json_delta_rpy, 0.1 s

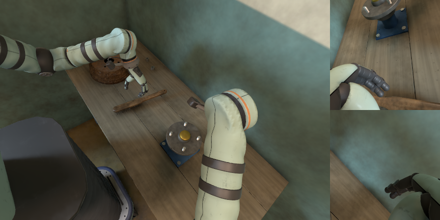R 539 -201 224, 0 0 -100, 100 0 0, 81, tips 13 -10 103, 18 89 104, 3 90 105. L 448 150 107, -29 16 -94, -55 77 30, 48, tips 12 -9 104, 18 -70 105, 3 -70 105. Base. Camera 234 -257 632, 41 40 -82, 78 -61 10

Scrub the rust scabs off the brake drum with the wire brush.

{"left": {"position": {"x": -5.6, "y": 0.4, "z": -0.1}, "rotation": {"roll": -2.3, "pitch": -2.2, "yaw": -7.1}}}
